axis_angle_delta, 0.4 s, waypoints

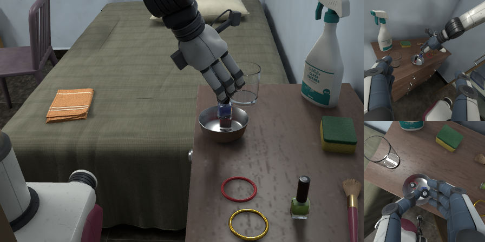R 635 1 135, 41 18 -89, 49 -87 5, 14, tips 0 -16 144, 23 15 146, 0 16 147, -23 15 146. L 432 221 298, 63 -67 -39, -63 -73 25, 126, tips 0 76 145, 23 -74 147, 0 -74 147, -23 -74 147. Camera 620 -687 503, -9 83 -55, 100 7 -6

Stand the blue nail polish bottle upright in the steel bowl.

right position: -0.8 0.6 -0.7; rotation: 0.04 0.21 0.98 1.7; gripper: 0.0; thumb: 0.0 0.2 -0.1; index: 0.0 0.0 0.0; middle: 0.0 -0.4 -0.1; ring: 0.0 0.0 0.0
left position: 0.0 0.0 0.0
